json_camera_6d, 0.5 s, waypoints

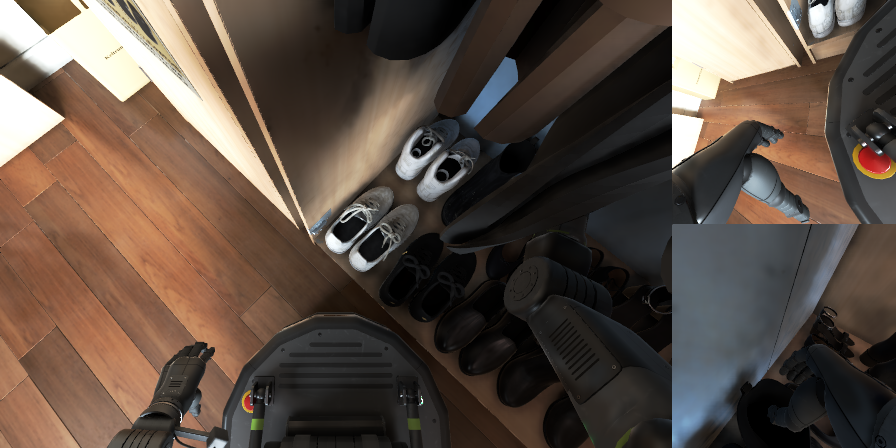R 576 -106 722, 13 -10 99, 85 53 -5, 47, tips 15 16 125, 21 78 125, 4 78 125, -12 79 122, -27 81 109. L -289 337 630, -13 49 86, -1 87 -50, 96, tips 15 12 123, 21 -106 124, 4 -106 125, -13 -107 122, -28 -104 102. Base. Head 0 46. Camera 870, 0 -23 -97
{"right": {"position": [0.576, -0.106, 0.722], "rotation": [0.519, -0.842, -0.150, 0.846, 0.531, -0.055], "gripper": 0.047, "thumb": [0.015, 0.016, 0.125], "index": [0.021, 0.078, 0.125], "middle": [0.004, 0.078, 0.125], "ring": [-0.012, 0.079, 0.122], "little": [-0.027, 0.081, 0.109]}, "left": {"position": [-0.289, 0.337, 0.630], "rotation": [0.992, 0.069, 0.108, -0.006, 0.868, -0.496], "gripper": 0.096, "thumb": [0.015, 0.012, 0.123], "index": [0.021, -0.106, 0.124], "middle": [0.004, -0.106, 0.125], "ring": [-0.013, -0.107, 0.122], "little": [-0.028, -0.104, 0.102]}, "base": [0.000, 0.000, 0.000], "head": [-0.002, 0.802]}

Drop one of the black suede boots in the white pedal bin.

{"right": {"position": [0.580, -0.100, 0.763], "rotation": [0.519, -0.842, -0.150, 0.846, 0.531, -0.055], "gripper": 0.047, "thumb": [0.015, 0.015, 0.125], "index": [0.021, 0.078, 0.126], "middle": [0.004, 0.079, 0.125], "ring": [-0.012, 0.079, 0.122], "little": [-0.027, 0.081, 0.109]}, "left": {"position": [-0.289, 0.337, 0.630], "rotation": [0.992, 0.069, 0.108, -0.006, 0.869, -0.496], "gripper": 0.096, "thumb": [0.015, 0.012, 0.123], "index": [0.021, -0.106, 0.124], "middle": [0.004, -0.106, 0.125], "ring": [-0.013, -0.107, 0.122], "little": [-0.028, -0.104, 0.102]}, "base": [0.000, 0.000, 0.000], "head": [-0.002, 0.802]}
